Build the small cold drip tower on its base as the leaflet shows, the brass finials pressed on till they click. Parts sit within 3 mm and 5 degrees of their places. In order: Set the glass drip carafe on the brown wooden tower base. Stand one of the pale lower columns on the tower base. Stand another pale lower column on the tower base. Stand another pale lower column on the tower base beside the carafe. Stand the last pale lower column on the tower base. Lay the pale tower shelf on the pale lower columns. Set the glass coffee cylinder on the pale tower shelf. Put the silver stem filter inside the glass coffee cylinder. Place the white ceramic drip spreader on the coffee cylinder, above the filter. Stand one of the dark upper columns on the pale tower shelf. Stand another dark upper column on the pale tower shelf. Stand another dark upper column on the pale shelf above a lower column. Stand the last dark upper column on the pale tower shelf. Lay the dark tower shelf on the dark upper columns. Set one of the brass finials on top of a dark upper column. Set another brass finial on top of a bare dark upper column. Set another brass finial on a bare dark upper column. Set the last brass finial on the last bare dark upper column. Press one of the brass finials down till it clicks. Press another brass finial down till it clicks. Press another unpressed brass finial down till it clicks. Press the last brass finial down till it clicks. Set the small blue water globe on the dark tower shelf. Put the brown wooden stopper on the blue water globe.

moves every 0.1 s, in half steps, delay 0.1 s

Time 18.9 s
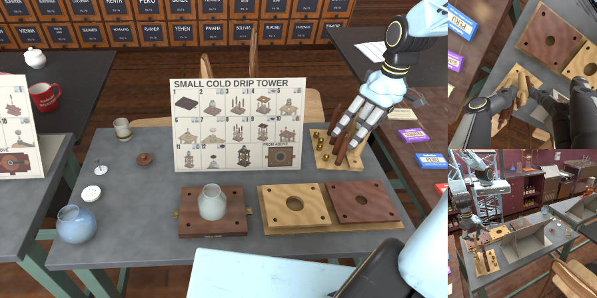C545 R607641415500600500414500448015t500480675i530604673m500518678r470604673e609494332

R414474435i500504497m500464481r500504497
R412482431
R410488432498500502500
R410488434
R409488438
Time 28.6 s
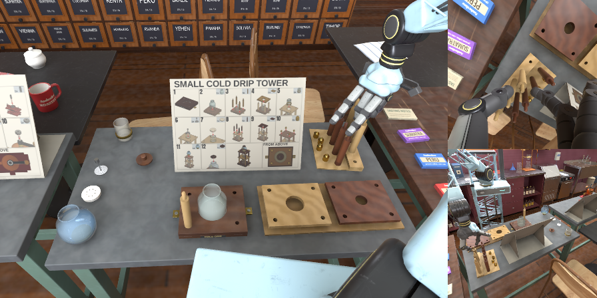C545 R613647432500600500415500447033t500471676i530622659m500527678r470622659e618508339

R498540500
R498524500
hold
hold
hold
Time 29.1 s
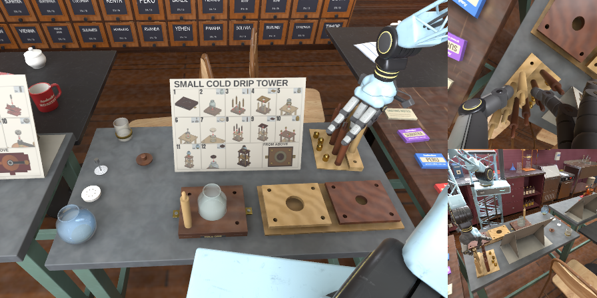C545 R613655432500600500415500447033t500471676i530622659m500527678r470622659e619512342

Rt500501500i500502498m500499500r500502498
Rt500505500m500496500
hold
Ri500503497m500496500r500503497
Rt500504500m500496500
Rt500504500m500496500
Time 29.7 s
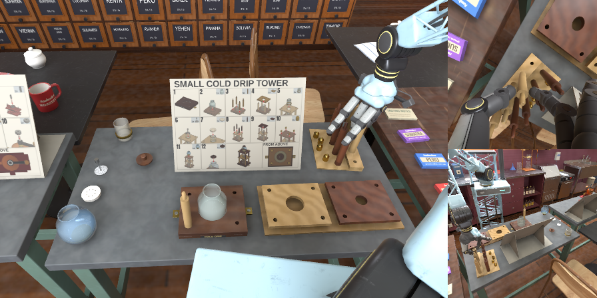C545 R613655432500600500415500447024t500476676i530621660m500522678r470621660e619512342

Rt500504500m500496500
Rt500504500m500496500
Rt500504499i500503497m500494498
Rt500512495i500500499m500480492r500500499
Rt500520491i500497503m500468484r500497503
Rt500522490i500494505m500466483r500494505
R500496500t500522490i500494505m500466483r500494505
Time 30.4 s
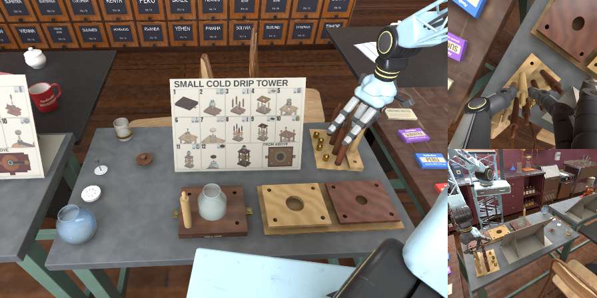C545 R613655432500600500415500447016t500479675i530618663m500519677r470618663e619512342

R500478500i500493505r500493505
R500454500r500494504
R500424498i500496503r500496503
R500404498i500495503r500495503
R500392498e489454461
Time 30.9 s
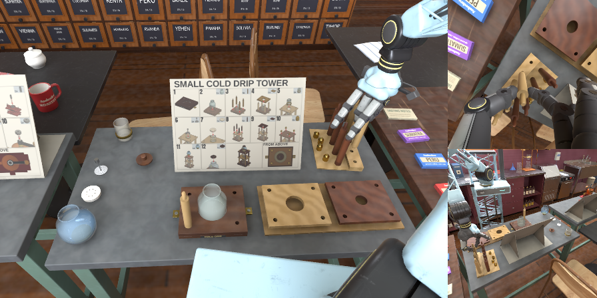C545 R613646432500600501415500447015t500480675i530610669m500518677r470609669e617507339

R498390498i500499501r500498501
R491392498498498500500i500497501r500497501
R480400494
R450426485i500498501r500496502
R421456472i500495502r500494503
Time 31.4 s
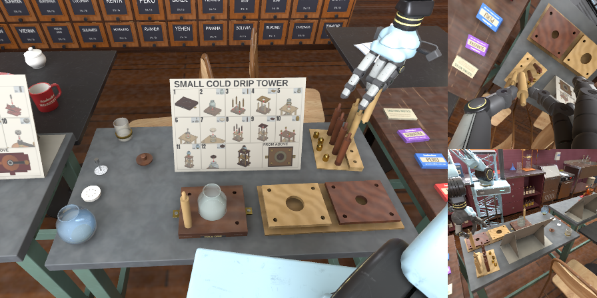C545 R611617431500600500416500446015t500480675i530603673m500518677r470603672e612494328

R402486468
R398506465
R397518463498498502500i500495502r500497501
R395522463
R395526463r500497501e471486506
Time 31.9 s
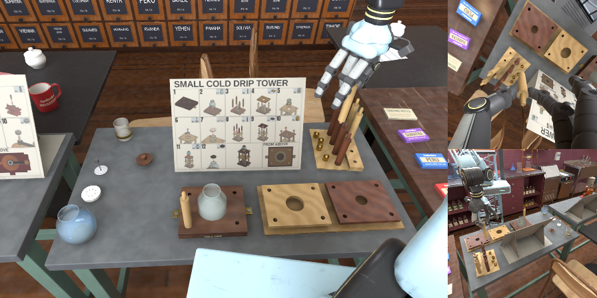C545 R586614422500600500416500445015t500480675i530598675m500518677r470597675e600484325

R396526465
R400526464
R398526465
R397526463
R397526463498498502500
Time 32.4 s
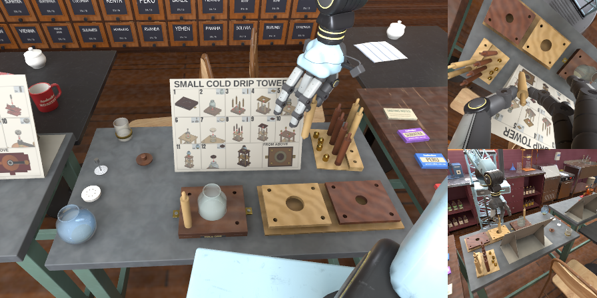C545 R555622412500600500416500445015t500480675i530595676m500518677r470595676e587479328

R398526465
R396526465
R395524463
R397524463
R398524465500498502500
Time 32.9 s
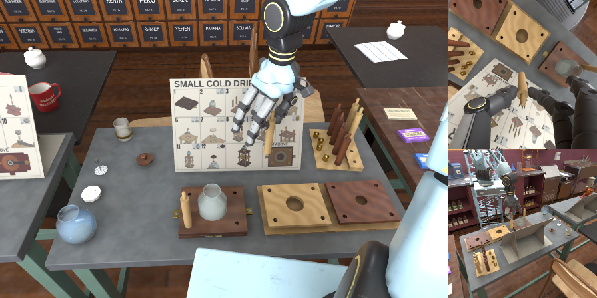C545 R530628403499600499417499445015t500480675i530595676m500518677r470594676e577479334

R398526465
R398526465
R398526465
R398526465
R398526465
